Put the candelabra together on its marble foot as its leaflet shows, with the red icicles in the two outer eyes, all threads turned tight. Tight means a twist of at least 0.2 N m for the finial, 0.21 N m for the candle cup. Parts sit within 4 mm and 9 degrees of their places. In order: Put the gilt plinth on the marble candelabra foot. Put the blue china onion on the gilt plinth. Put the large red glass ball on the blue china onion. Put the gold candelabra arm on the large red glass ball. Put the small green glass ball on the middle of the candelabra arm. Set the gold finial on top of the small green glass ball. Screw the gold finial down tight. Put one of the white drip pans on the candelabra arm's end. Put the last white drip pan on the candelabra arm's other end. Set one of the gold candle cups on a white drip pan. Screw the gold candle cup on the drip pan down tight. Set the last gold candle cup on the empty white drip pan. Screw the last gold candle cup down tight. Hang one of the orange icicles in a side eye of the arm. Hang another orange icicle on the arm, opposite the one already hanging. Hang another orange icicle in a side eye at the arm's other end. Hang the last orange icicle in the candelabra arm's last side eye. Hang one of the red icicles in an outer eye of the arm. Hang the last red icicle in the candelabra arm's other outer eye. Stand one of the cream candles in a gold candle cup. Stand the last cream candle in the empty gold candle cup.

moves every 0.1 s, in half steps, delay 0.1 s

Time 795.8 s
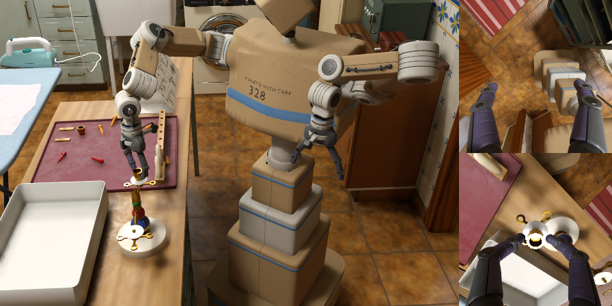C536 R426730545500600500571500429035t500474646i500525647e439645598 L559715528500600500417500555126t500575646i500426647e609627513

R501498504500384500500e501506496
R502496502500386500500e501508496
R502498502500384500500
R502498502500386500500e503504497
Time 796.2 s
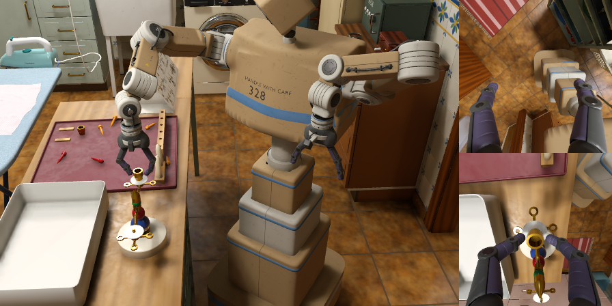C536 R426730545500600500599500516035t500474646i500525647e439645598 L559716528500600500417500555126t500575646i500426647e610627513

R501496504500384500500
R501498504500386500500e501506496
R502498502500384500500
R502498502500386500500e501506496
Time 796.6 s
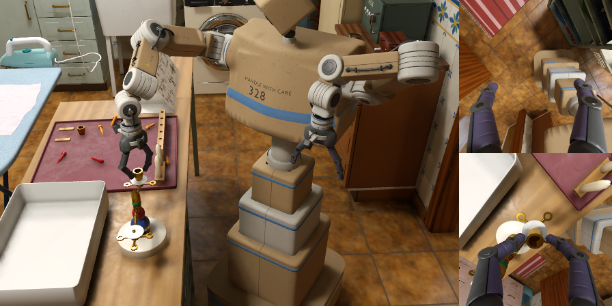C536 R426730545500600500554500584035t500474646i500525647e439644598 L559716528500600500417500555126t500575646i500426647e610627513

R502496502500384500500e501506496
R501498504500386500500e501506496
R501498504500384500500e503504497
R502498502500386500500
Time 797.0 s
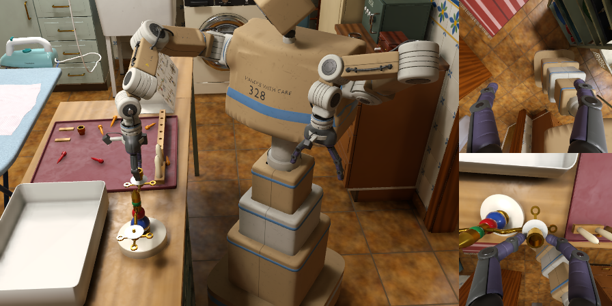C536 R426730545500600500475500597035t500474646i500525647e439645598 L559716528500600500417500555126t500575646i500426647e610627513

R502496502500382500500e503502495
R502496502500384500500t500505500i500495500e501506496
R499498504500386498500
R501500504500392498500t500505500i500495500
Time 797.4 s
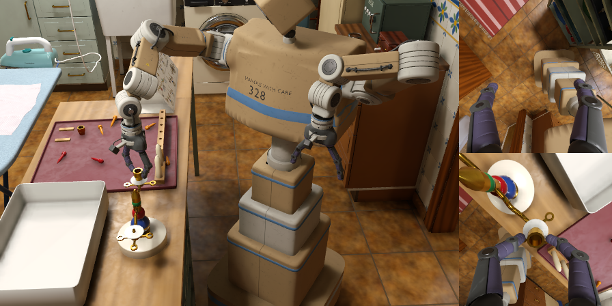C536 R426730545500600500412500547031t500476646i500524647e439644598 L559716528500600500417500555126t500575646i500426647e610627513

R502496502498430500500t500500501i500495500
Rt500502499i500496499
R502498502500508500500t500506498i500490497
R502498502500532500500t500511496i500484494
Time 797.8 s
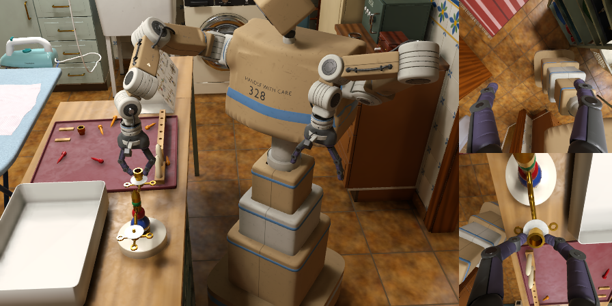C536 R426730545500600500400500507027t500478647i500521647e440642599 L559716528500600500417500555126t500575646i500426647e610627513

R502498502500566500500t500511496i500483493
R502496502500596500500i500483494
R502496502500610500500t500511496
R502496502500614500500
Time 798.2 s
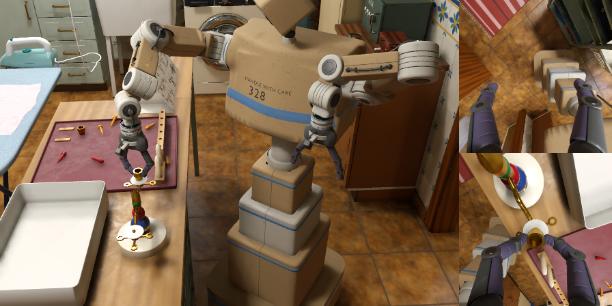C536 R426730545500600500418500557024t500479646i500520646e438646598 L559716528500600500417500555126t500575646i500426647e610627513

R501496504500612500500
R501498504500612500500e499512494
R501496504502614500500e506504493
R501496504502616502500e508500491
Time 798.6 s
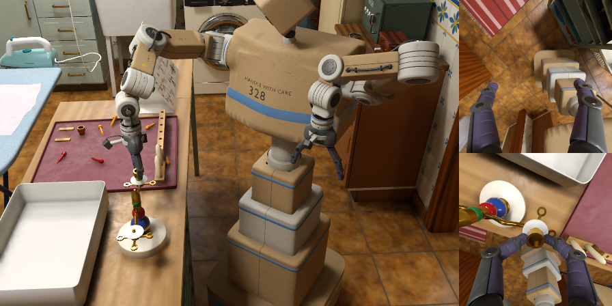C536 R426730545501600500474500596024t500480646i500520646e437648598 L559716527500600500417500555126t500575646i500426647e610627513

R501498504500614502500e506500493
R501496504500614500500
R501496504500612500500e506504493
R501498504500614500500e507496495
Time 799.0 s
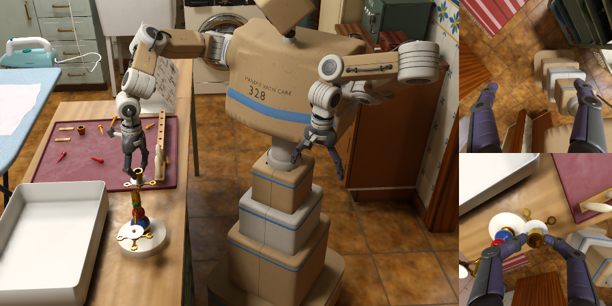C536 R426730545500600500562500579024t500479646i500520646e437648598 L560716527500600500417500555126t500575646i500426647e610627513

R501496504500612500500
R501496504500614500500e503506495
R501498504500614500500e503504497
R503496505500614500500e505500495
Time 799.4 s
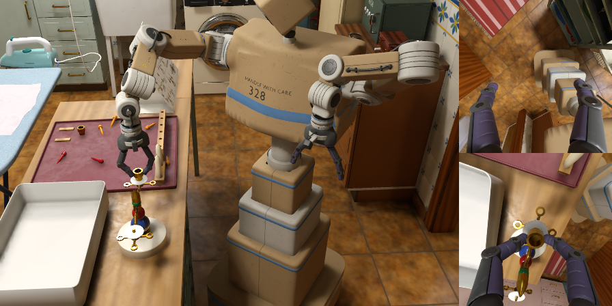C536 R426730545500600500598500520024t500480646i500520646e437648598 L559716527500600500417500555126t500575646i500426647e610627513

R503496505500612500500
R503498505500612500500e503504495
R503498505500612500500e507496495
R503496505500612500500
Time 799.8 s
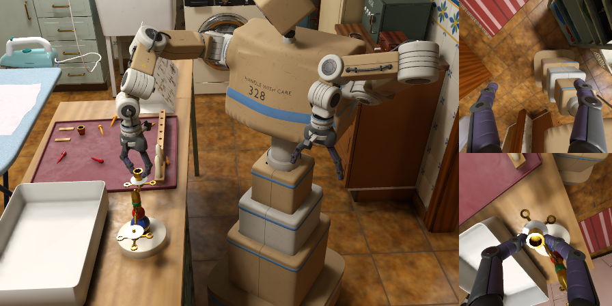C536 R426730545500600500581500441024t500480646i500520646e437648598 L559716527500600500417500555126t500575646i500426647e610627513

R503496505500612500500e503506495
R503498505500614500500e503504497
R503496505500612500500e505498497
R503496505500612500500e505500497
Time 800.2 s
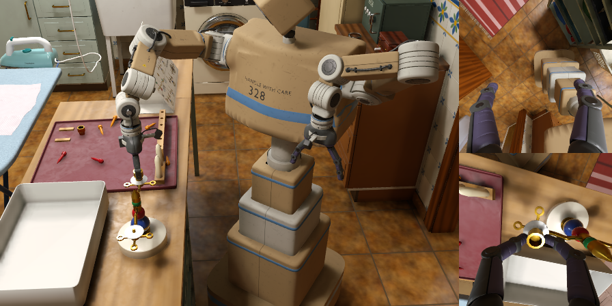C536 R426730545500600500503500400024t500480646i500520647e437648598 L559716528500600500417500555126t500575646i500426647e610627513

R503496505500614500500
R503498503500616500500e504510493
R503498503498616500500
R503496503498606500500t500508498i500487496e499510496
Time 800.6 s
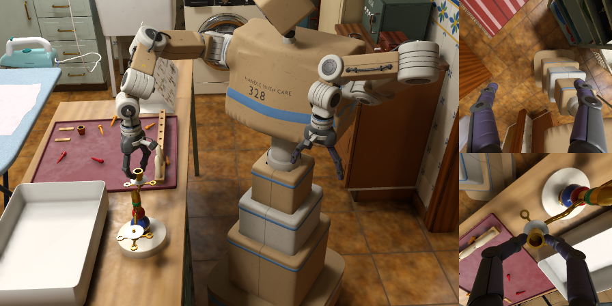C536 R426730545500600500430500429024t500480646i500520647e437649598 L559716528500600500417500555126t500575646i500426647e610627513

R501496504500568500500t500503499i500495499
R502496502500526500500t500499500i500501500
Rt500497500i500503500
Rt500496500i500504500
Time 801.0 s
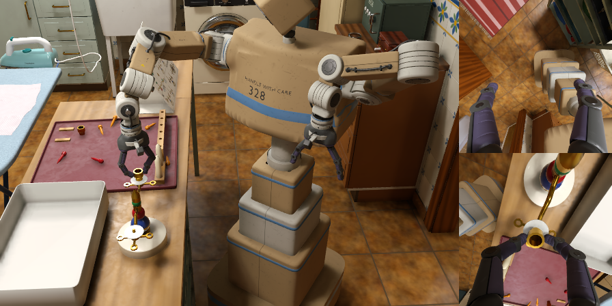C536 R426730545500600500407500462026t500479646i500521647e436650598 L559716528500600500417500555126t500575646i500426647e610627513

hold
Ri500503500
Rt500499500
Rt500499500
hold
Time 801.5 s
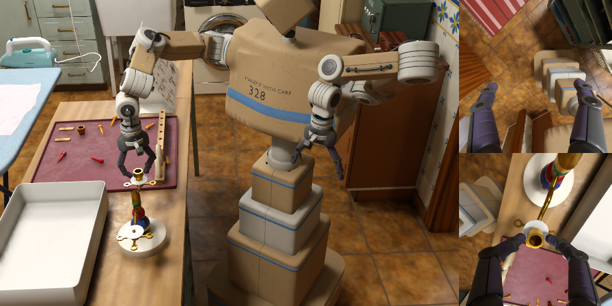C536 R426730545500600500407500463035t500474646i500526647e436650598 L559716528500600500417500555126t500575646i500426647e610627513

hold
R501498504500456500500
R501498504500412500500
R503498505500394500500e511484496
R503498503500394500500
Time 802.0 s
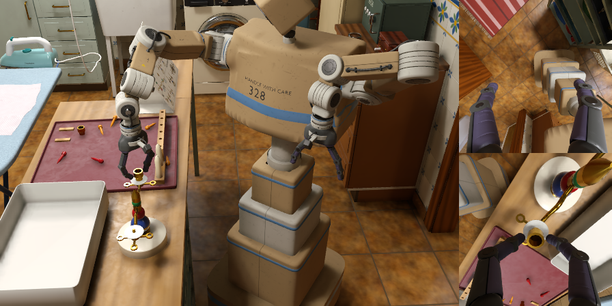C536 R426730545500600500436500423035t500474646i500526647e437648598 L559716528500600500417500555126t500575646i500426647e610627513

R502498502500390500500
R502498502500390500500
R501498504500392500500e505498497
R501498504500390500500
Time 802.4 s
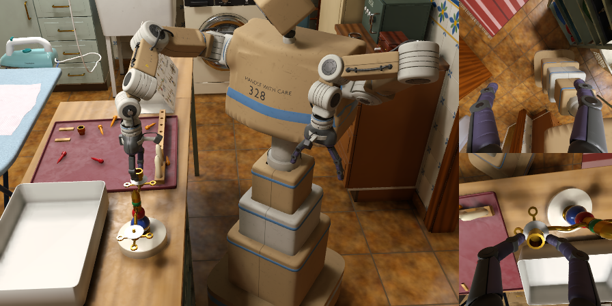C536 R426730545500600500509500400035t500474646i500526647e439645598 L559716527500600500417500555126t500575646i500426647e610627513

R501498504500392500500e503502497
R502496502500390500500e503504495
R502498502500390500500
R502498502500390500500e503504495
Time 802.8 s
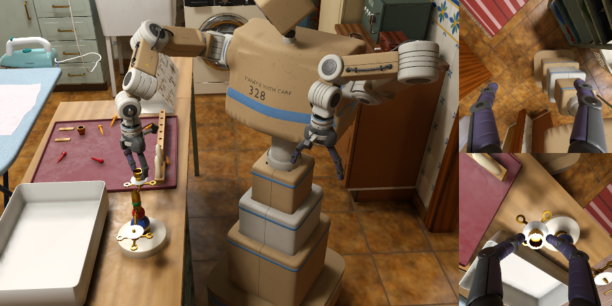C536 R426730545500600500577500436035t500474646i500526647e439645598 L559715528500600500417500555126t500575646i500426647e609627513

R501498504500390500500
R501498504500392500500e501508494
R502498502500390500500
R502498502500390500500e503506495
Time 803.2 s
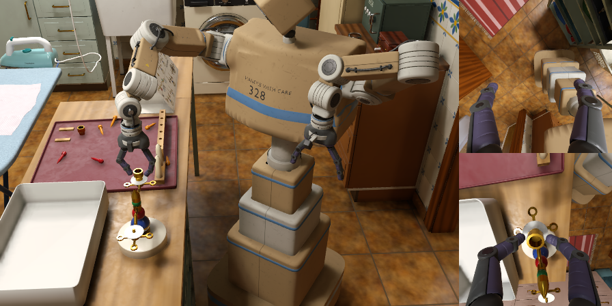C536 R426730545500600500600500499035t500474646i500526647e439645598 L559716528500600500417500555126t500575646i500426647e609627513

R502496502500392500500e503506495
R501498504500392500500e501508494
R501498504500390500500
R501498504500392500500e503502495
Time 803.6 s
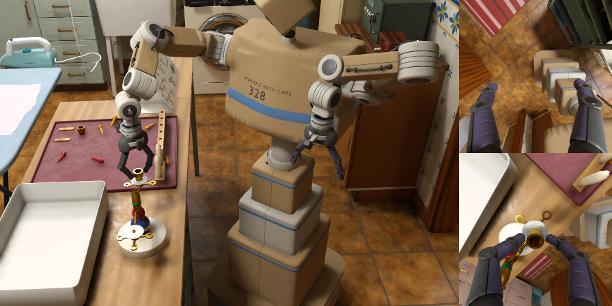C536 R426730545500600500571500571035t500474646i500526647e438645598 L559716528500600500417500555126t500575646i500426647e610627513

R502496502500392500500e503506495
R502498502500392500500t500505500i500494500e501508494
R502498502500390500500e503506495
R502496502500396500500t500505500i500494500
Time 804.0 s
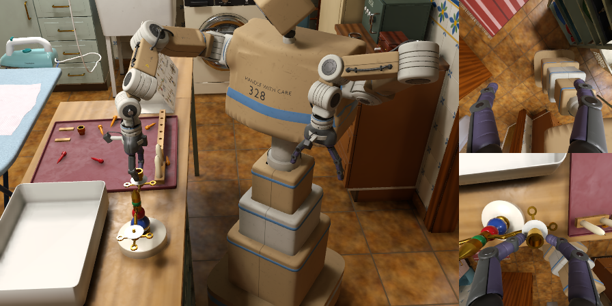C536 R426730545500600500490500600029t500477646i500522647e439645598 L559715527500600500417500555126t500575646i500426647e610627513

R501498504500436500500t500501500i500494500
R501496504500474500500t500506498i500491497
R501498504498496500500t500516494i500476490
R502498502t500526488i500465480
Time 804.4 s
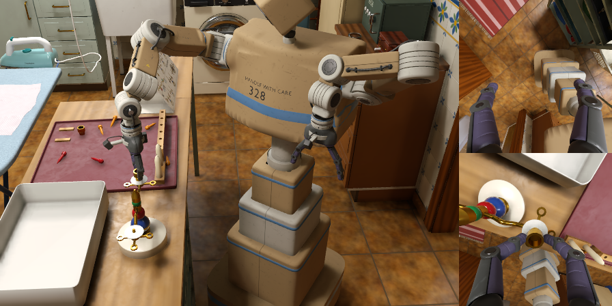C536 R426730545500600500462500593024t500478646i500519647e439644598 L559716528500600500417500555126t500575646i500426647e610627513

Rt500528487i500462478
Rt500528486i500462478
Rt500528487
hold
R502494502t500527487
hold
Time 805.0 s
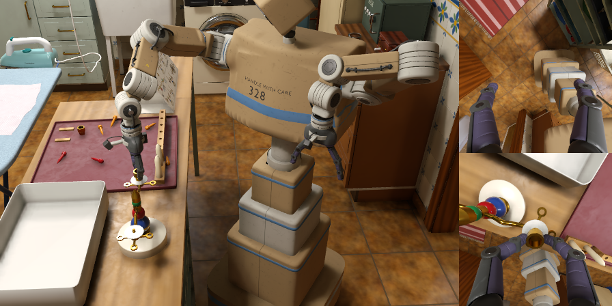C536 R426730545500600500462500593022t500480645i500519646e439644599 L559716528500600500417500555126t500575646i500426647e610627513

hold
R502494502500536500500
R502494502500572500500
R502494502500588500500
R502494502500588500500
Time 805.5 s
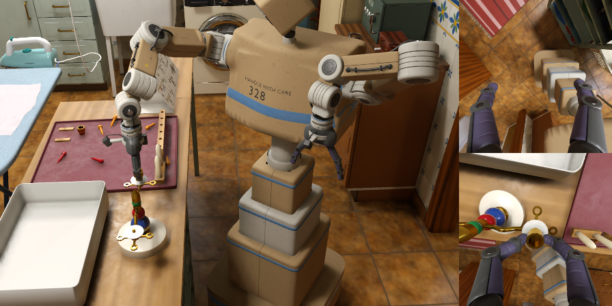C536 R426730545500600500502500600022t500480645i500519646e438646598 L559716528500600500417500555126t500575646i500426647e610627513

R502494502500590500500
R502494502500590500500
R501494504500590500500e503502497
R501494504500588500500
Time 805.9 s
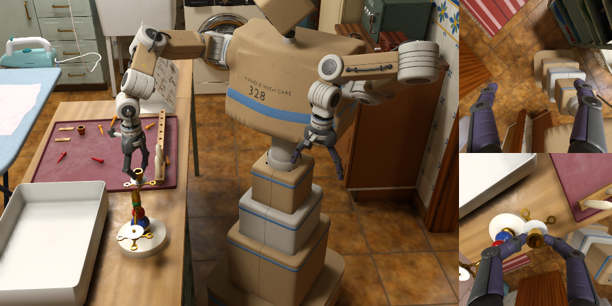C536 R426730545500600500561500579022t500480645i500519646e437649598 L559716527500600500417500555126t500575646i500426647e610627513

R501494504500588500500e508496493
R501494504500588500500
R501494504500590500500e508498491
R501494504500590500500
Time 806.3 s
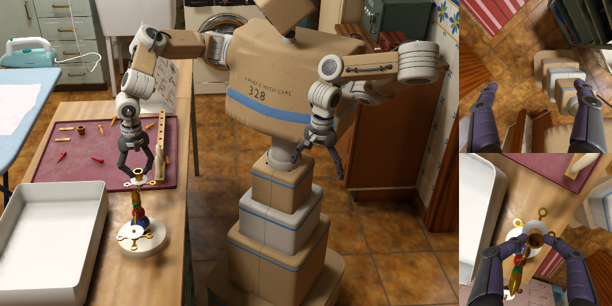C536 R426730545500600500596500527022t500480645i500519646e437648598 L559716527500600500417500555126t500575646i500426647e610627513

R501494504500588500500e506502493
R501494504500590500500e508498493
R503494505502590500500
R503494505500588500500e506500493
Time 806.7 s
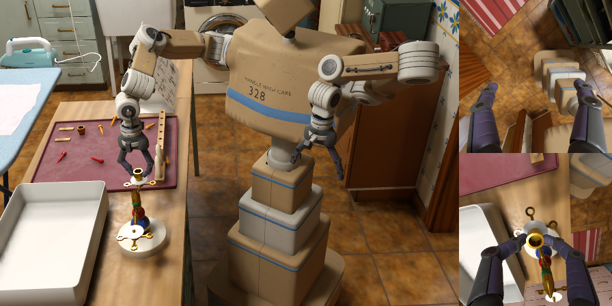C536 R426730545500600500593500464022t500480645i500519646e437648598 L559716527500600500417500555126t500575646i500426647e610627513

R503494505500590500500
R503494507500586500500e505498495
R503494505500572500500
R503494505500560500500e505500495
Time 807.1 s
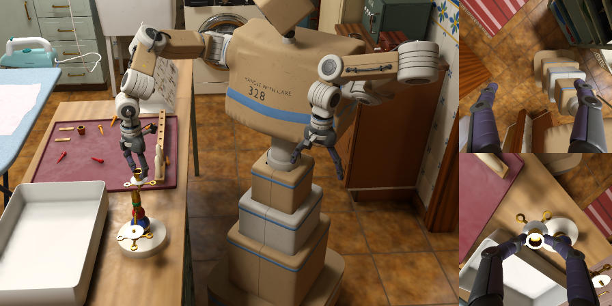C536 R426730545500600500561500421022t500480645i500519646e437648598 L559716527500600500417500555126t500575646i500426647e610627513

R503494505500552500500
R503494505500550500500
R503494505500552500500e505500495
R503494505500552500500
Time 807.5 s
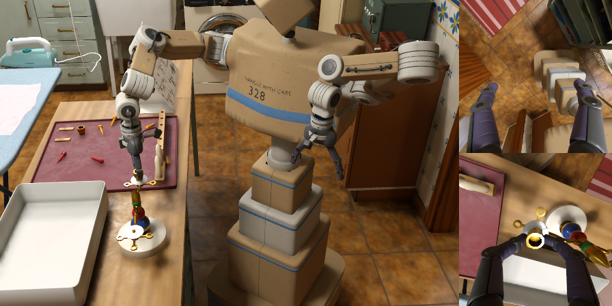C536 R426731545500600500527500404022t500480645i500519646e437649598 L559716528500600500417500555126t500575646i500426647e610627513

R503494505500550500500
R503494505500546500500e506502493
R503494505500530500500
hold
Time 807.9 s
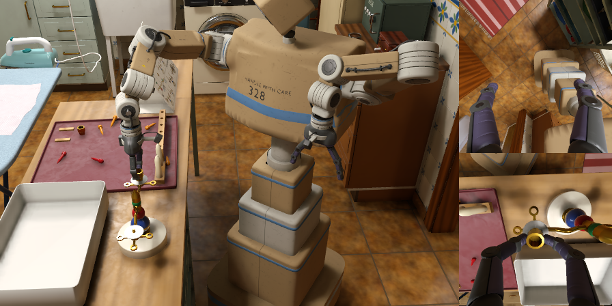C536 R426730545500600500492500400022t500480645i500519646e437648598 L559716527500600500417500555126t500575646i500426647e610627513

hold
hold
R503494505500508500500
R503494505500524500500
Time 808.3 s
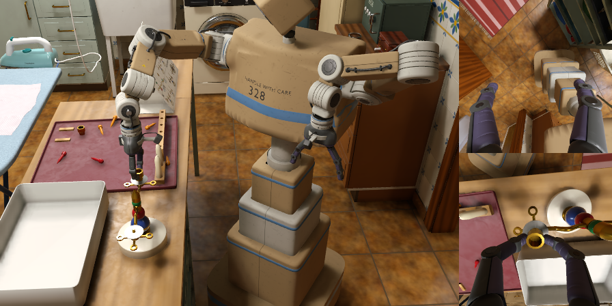C536 R426731545500600500489500401022t500480645i500519646e437648598 L559716527500600500417500555126t500575646i500426647e610627513

R503494505500534500500e508498493
R503494505500538500500
R503494505500538500500
R503494505500540500500
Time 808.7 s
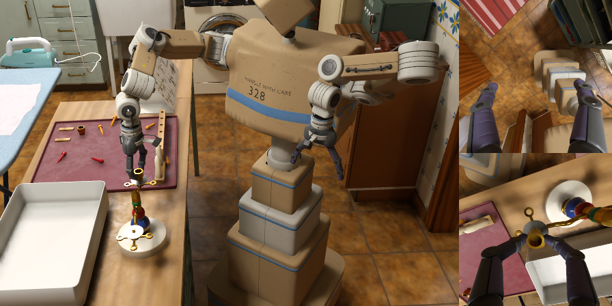C536 R426731545500600500465500406022t500480645i500519646e437649598 L559716528500600500417500555126t500575646i500426647e610627513

R503494505500532500500e508498491
hold
hold
hold
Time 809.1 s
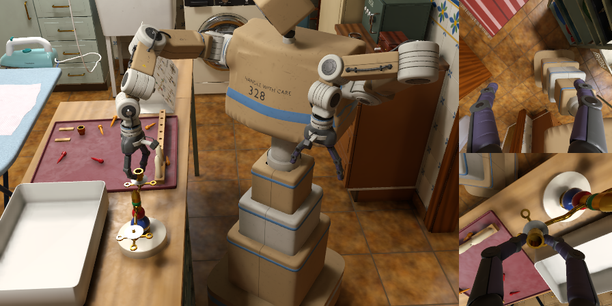C536 R426731545500600500452500412022t500480645i500519646e437648598 L559716527500600500417500555126t500575646i500426647e610627513

R501494504500504500500
R501494504500522500500
R501494504500536500500
R501494504500528500500
R502494502500514500500
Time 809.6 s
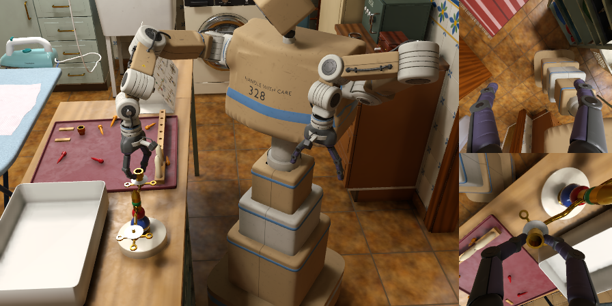C536 R426731545500600500439500421022t500480645i500519646e437649598 L559716528500600500417500555126t500575646i500426647e610627513

hold
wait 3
R501492504
hold
hold
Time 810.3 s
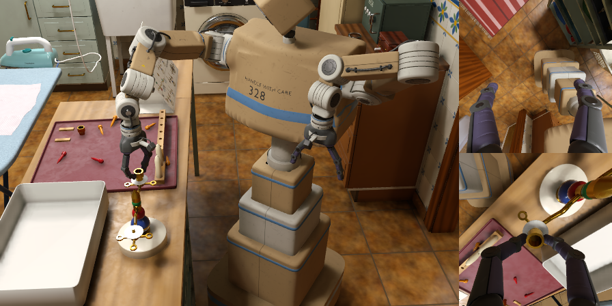C536 R426730545500600500437500422022t500480645i500519646e437649598 L559716527500600500417500555126t500575646i500426647e610627513

Rt500521491i500470485
R503492503t500507498i500489497
Rt500499500i500501500
Rt500497500i500503500
Rt500496499i500505499
Rt500494499i500507499
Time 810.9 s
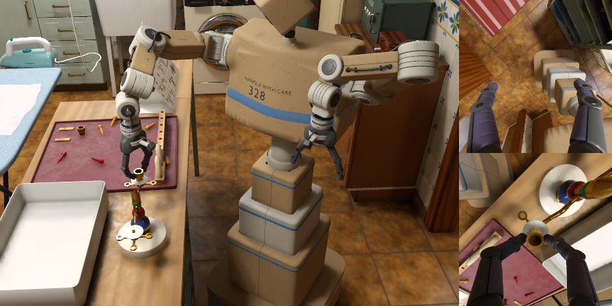C536 R426730545500600500437500423027t500477646i500521647e437649598 L559715528500600500417500555126t500575646i500426647e610627513

R501498504t500494500i500506500
Rt500497500i500504500
R501496504t500500501
R501478504e511484496
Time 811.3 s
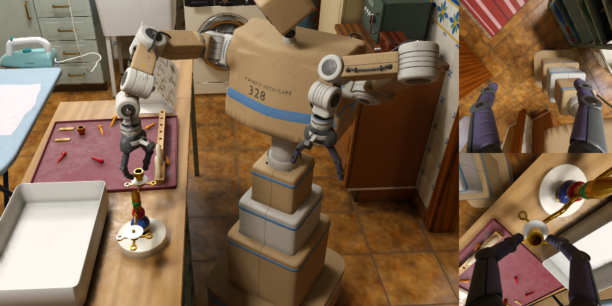C536 R426730545500600500436500423040t500471645i500527646e437649598 L559716527500600500417500555126t500575646i500426647e610627513

R500460508500498500500e516468501
R487462530502494502500e500466520
R471482557502488502500e475476542
R454514582502484502500
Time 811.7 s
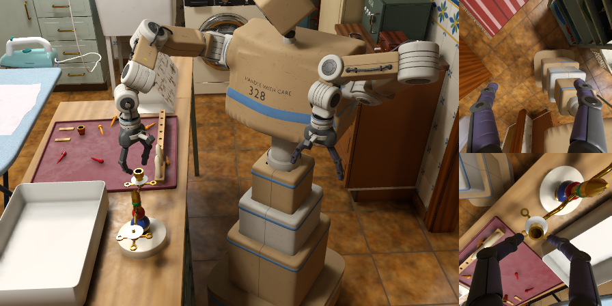C536 R425724549499600500439500421039t500472646i500528646e435642603 L560716527500600500417500555126t500575646i500426647e610627513

R447540595503480503500
R447552597505480505500
R446556599505478507500
R445554597504474509500
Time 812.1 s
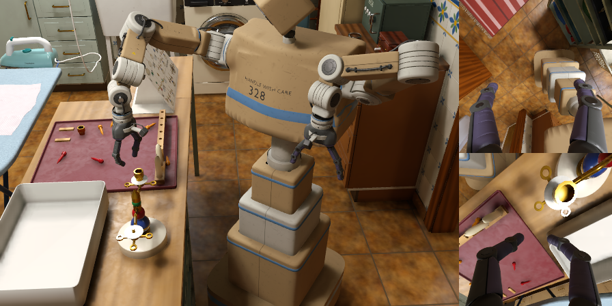C536 R413732567496600502450500413039t500472646i500528646e424645619 L559716528500600500417500555126t500575646i500426647e610627513

R439550595504468509500
R432546590505462513500e467536567
R426542588506454520500e470542571
R420534585505446526500e474544582
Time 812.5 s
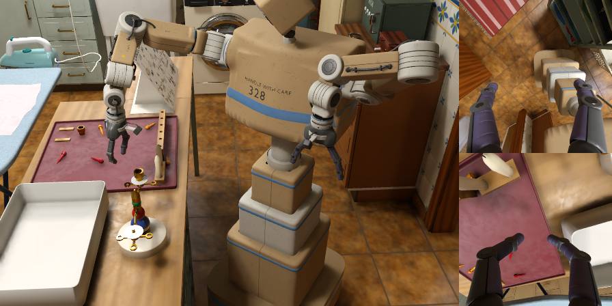C536 R399743587487599503473500404039t500472646i500528646e416652635 L559715528500600500417500555126t500575646i500426647e610627513

R416526586502442527500e479552598
R421516591501448525500e489554618
R427512601499458522500e501560627
R435506605498468520500e517558630
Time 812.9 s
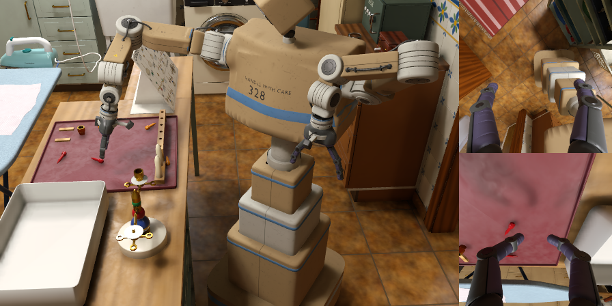C536 R382749605471596496511499401039t500472646i500528646e414663659 L559715528500600500417500555126t500575646i500426647e610627513

R437504611498474518500e530552625
R444502611497478514500
R447502613497482512500
R451502614497486512500
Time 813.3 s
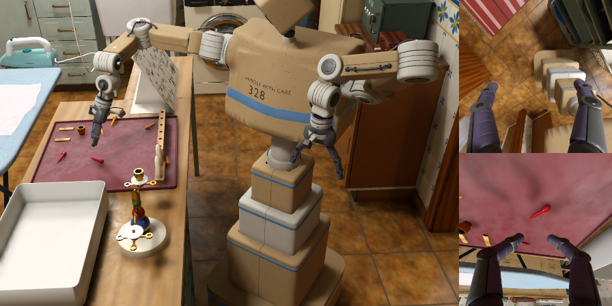C536 R369750628463592488529499404039t500472646i500528646e422674683 L559715528500600500417500555126t500575646i500426647e610627513

R453502615497486512500e550542570
R450504618498486510500e547536557
R451504612498488510500e535526538
R455506605498488510500
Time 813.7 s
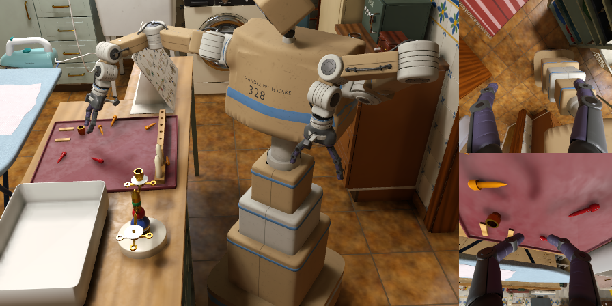C536 R359752648459590483537499407039t500472646i500528646e430680693 L559715528500600500417500555126t500575646i500426647e610627513

R460510592498490508500
R469510567499492506500
R481510541499496504500
R492506517
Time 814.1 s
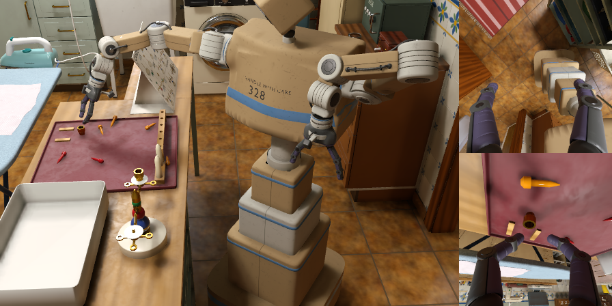C536 R350755668456587478544499410039t500472646i500528646e432681696 L559715528500600500417500555126t500575646i500426647e610627513

hold
hold
R502496500500500502500
R502496500
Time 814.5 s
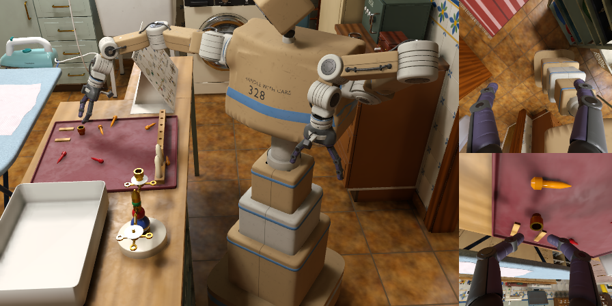C536 R349755669456587478544500410039t500472646i500528646e432681696 L559715528500600500417500555126t500575646i500426647e610627513

hold
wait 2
R504496499
R505498497
hold
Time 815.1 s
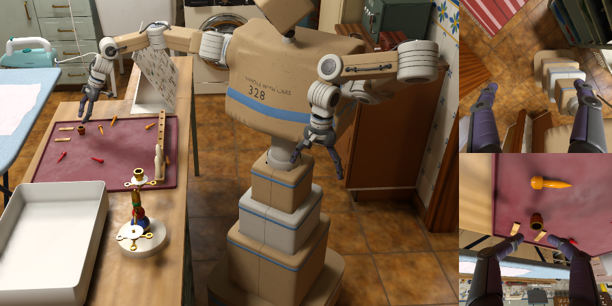C536 R349756669455587477545500410039t500472646i500528646e433681696 L559715528500600500417500555126t500575646i500426647e610627513

hold
hold
R500514498
R495532495
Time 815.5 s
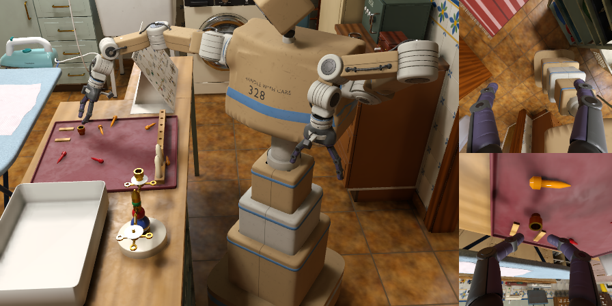C536 R349757669455587477545500410039t500472646i500528646e432681696 L559715528500600500417500555126t500575646i500426647e610627513

R491538494
R493538496t500505500i500496500
R496530499
R498518500t500505500i500496500e485488483
